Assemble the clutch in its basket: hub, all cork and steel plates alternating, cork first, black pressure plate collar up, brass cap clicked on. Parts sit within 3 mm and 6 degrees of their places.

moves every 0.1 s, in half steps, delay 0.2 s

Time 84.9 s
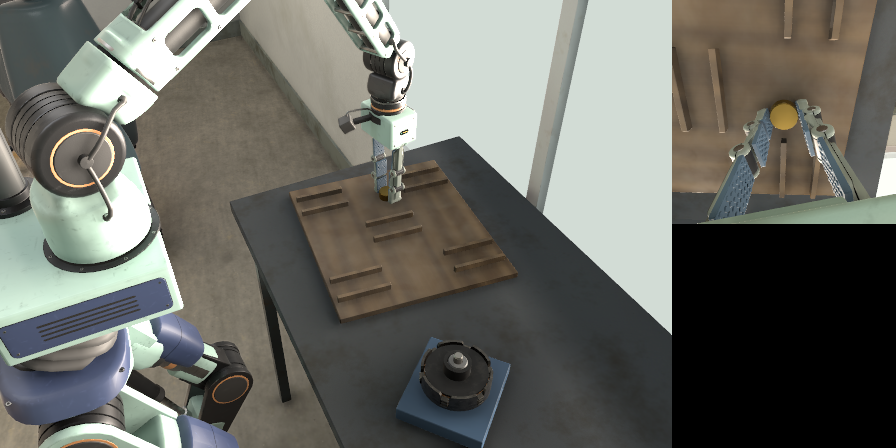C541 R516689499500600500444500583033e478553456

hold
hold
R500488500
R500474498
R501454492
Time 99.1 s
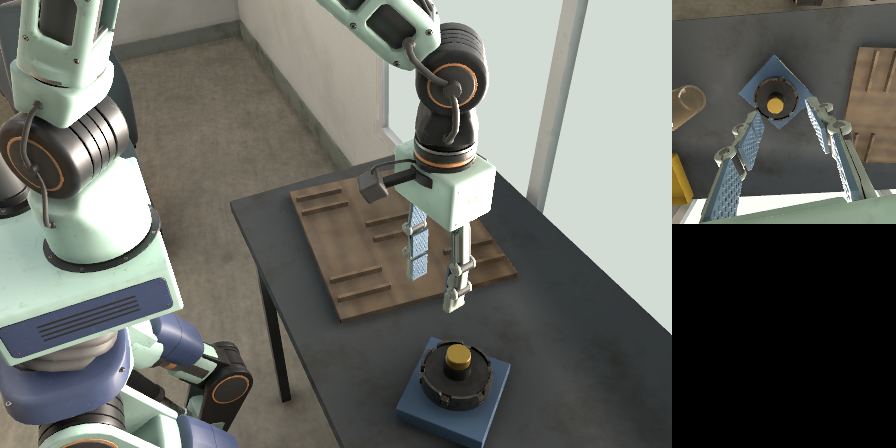C541 R524637385500600500444500583056e454514393

hold
hold
hold
hold
hold
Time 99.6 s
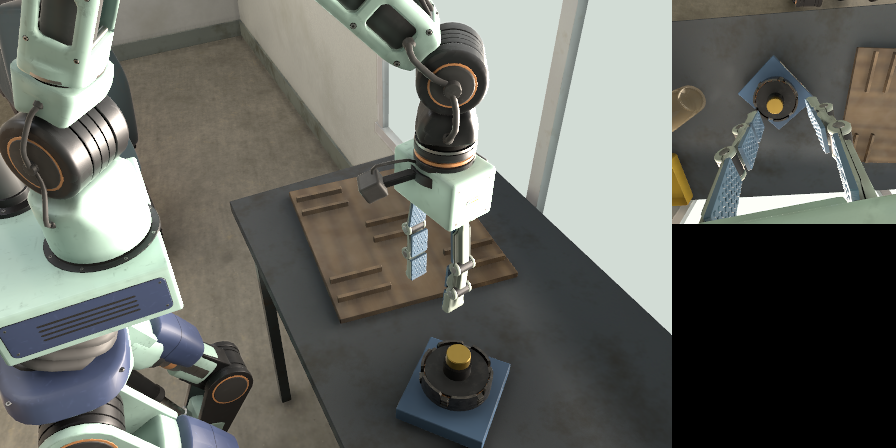C541 R524637385500600500444500583056e454514393

hold
hold
hold
hold
hold
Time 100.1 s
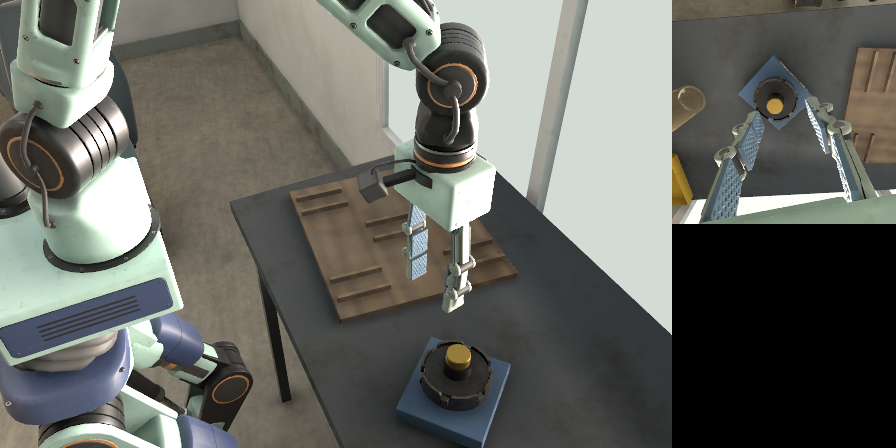C541 R524637385500600500444500583056e454514393

done
